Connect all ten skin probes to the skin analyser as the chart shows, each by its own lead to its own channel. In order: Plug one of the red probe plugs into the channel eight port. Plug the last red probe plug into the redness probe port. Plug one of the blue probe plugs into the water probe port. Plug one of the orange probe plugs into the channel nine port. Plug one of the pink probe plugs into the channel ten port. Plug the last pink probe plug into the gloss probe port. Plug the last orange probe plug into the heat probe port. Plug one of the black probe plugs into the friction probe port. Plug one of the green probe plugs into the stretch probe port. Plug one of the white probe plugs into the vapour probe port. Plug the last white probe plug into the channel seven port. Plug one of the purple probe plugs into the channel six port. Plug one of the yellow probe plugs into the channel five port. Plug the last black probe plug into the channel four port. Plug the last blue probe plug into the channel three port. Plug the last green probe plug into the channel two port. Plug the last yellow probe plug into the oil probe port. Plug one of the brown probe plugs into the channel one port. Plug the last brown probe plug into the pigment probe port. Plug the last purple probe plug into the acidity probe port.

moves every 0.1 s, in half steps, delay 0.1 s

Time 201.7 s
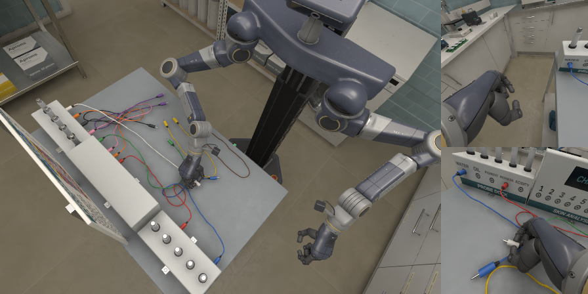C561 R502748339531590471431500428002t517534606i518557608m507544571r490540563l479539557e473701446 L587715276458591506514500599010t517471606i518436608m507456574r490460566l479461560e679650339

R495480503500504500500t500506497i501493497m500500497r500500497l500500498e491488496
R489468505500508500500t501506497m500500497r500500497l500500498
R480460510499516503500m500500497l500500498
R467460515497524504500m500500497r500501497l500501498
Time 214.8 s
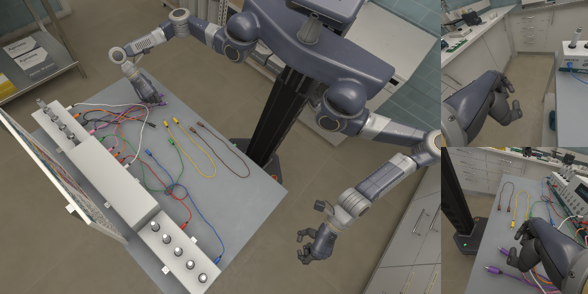C561 R455730436536591522553500415010t517529607i517564608m507544574r490540566l479539560e479676492 L587715277458591506514500599010t517471606i518436608m507456574r490460566l479461560e679650339

R504500503500498500500
R503500501
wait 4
R502498499
hold
hold
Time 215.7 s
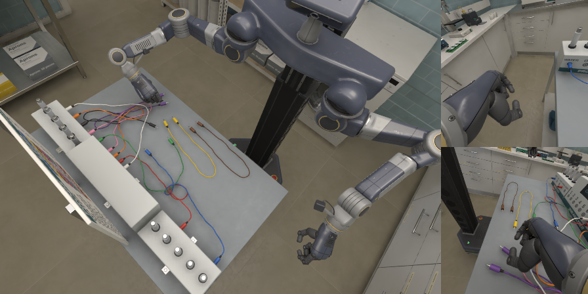C561 R456730436535591523555500416010t517529607i517564608m507544574r490540566l479539560e478676491 L587715277458591506514500599010t517471606i518436608m507456574r490460566l479461560e679650339

R503500501
hold
B500496500
B499484500
B498471500
B497466500
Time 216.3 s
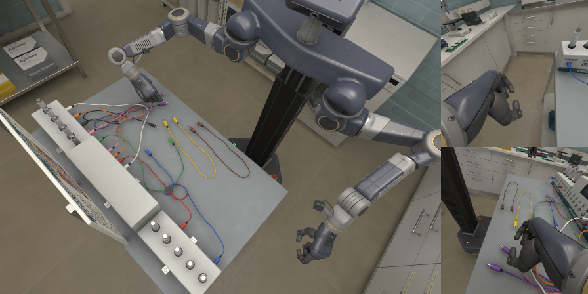C561 R455730437535591524555501416010t517529607i517564608m507544574r490540566l479539560e477676493 L586716278458590506514499599010t517471606i518436608m507456574r490460566l479461560e677650341

B498472500
B499486500
hold
hold
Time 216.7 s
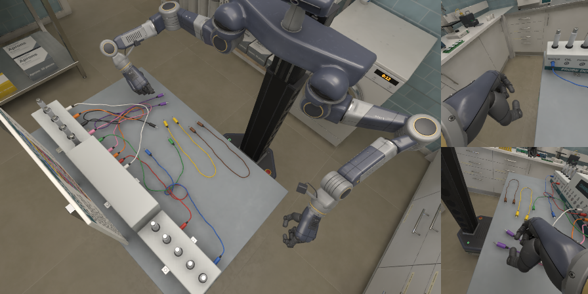C561 R445731448536590522555499416010t517529607i517564608m507544574r490540566l479539560e469676502 L576714289459591505514501599010t517471606i518436608m507456574r490460566l479461560e669650349

hold
hold
hold
hold
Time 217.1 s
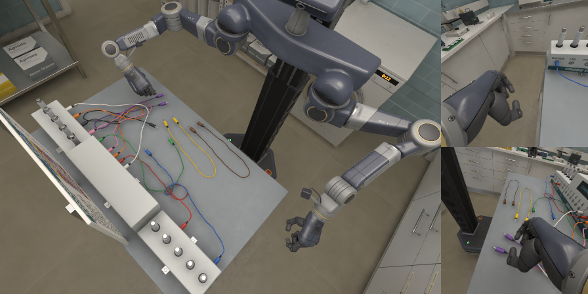C561 R447730445535591523555500416010t517529607i517564608m507544574r490540566l479539560e469676501 L579715286458590506514500599010t517471606i518436608m507456574r490460566l479461560e669650349

hold
hold
hold
R506508504t500497500i500503500
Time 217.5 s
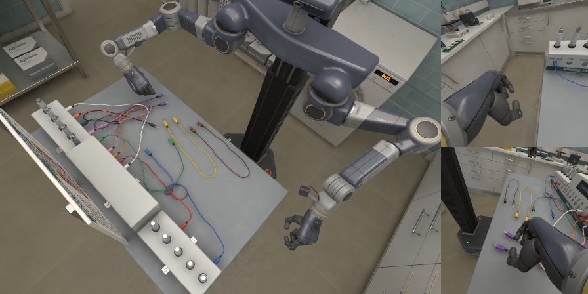C561 R446730446535591523555500416010t517529607i517564608m507544574r490540566l479539560e469676501 L578715287458591506514500599010t517471606i518436608m507456574r490460566l479461560e669650349

R511518508
R519534511
R527546513
R527552513
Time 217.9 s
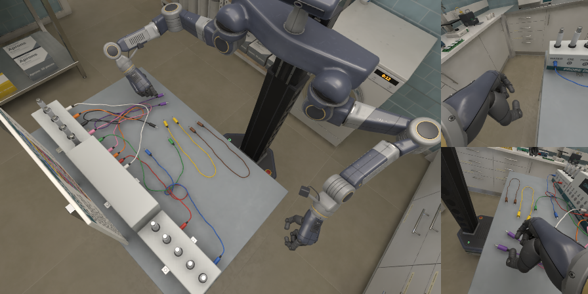C561 R449735447535591523555500416014t517527607i517567608m507544574r490540566l479539560e471678503 L578715287458591506514500599010t517471606i518436608m507456574r490460566l479461560e669650349

R522550512e515520508
R515542508e508514503
R506532504e504512498
R503520501
